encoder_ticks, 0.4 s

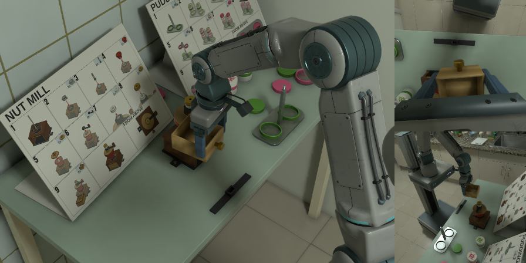R joints 21 25 16 105 -8 51 -19, 542 -72 186, 0 0 -100, -30 95 0, 86. Torso joints 545. Camera -113 550 1095, 54 -47 -70, -67 -74 -1
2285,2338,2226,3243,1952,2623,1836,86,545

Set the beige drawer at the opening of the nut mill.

2328,2409,2167,3244,1957,2547,1873,76,545
